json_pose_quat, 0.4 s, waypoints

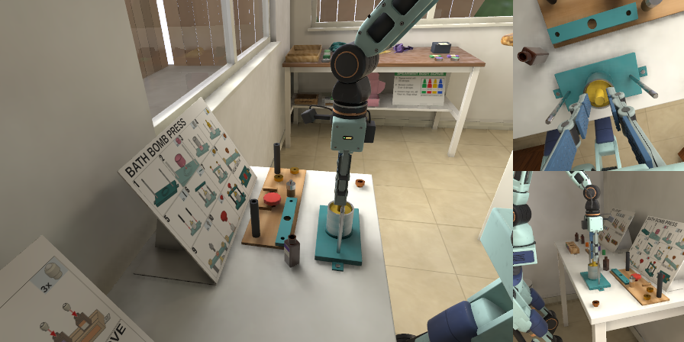R 358 -181 126, 1 0 -100, 0 -100 0, 30. Base. Camera 387 431 533, 22 -83 -50, -97 -23 -5
{"arm": {"position": [0.358, -0.181, 0.126], "rotation": [0.001, 1.000, 0.000, 0.004], "gripper": 0.030}, "base": [0.000, 0.000, 0.000]}

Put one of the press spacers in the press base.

{"arm": {"position": [0.429, -0.165, 0.169], "rotation": [0.001, 1.000, 0.000, 0.000], "gripper": 0.037}}
